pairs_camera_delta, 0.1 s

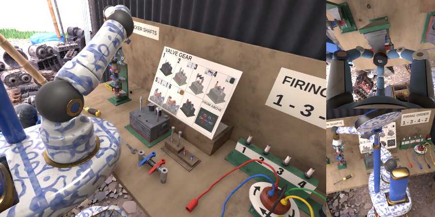R -275 -257 1025, -8 84 54, 6 55 -83, 36, tips 0 -26 132, 22 13 132, -22 13 132. Base. Camera 609, 7 -84 -54

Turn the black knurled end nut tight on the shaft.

position x=+0 y=+0 z=+0 rotation rx=+0.0 ry=+0.1 rz=+0.0 grip=-1 thumb thumb_x=+0 thumb_y=+2 thumb_z=+0 index index_x=+0 index_y=+0 index_z=+0 middle middle_x=+1 middle_y=+0 middle_z=+0 | base forward=+0 left=+0 turn_left=+0.0
